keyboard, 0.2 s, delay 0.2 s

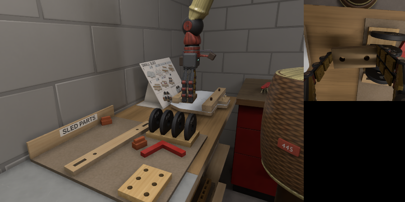R 157 229 803, -1 100 -1, -39 -1 -92, 99. Base. Camera 390, -1 29 96, 100 3 0

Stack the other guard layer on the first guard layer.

> d31 f1 w35 e1 x9
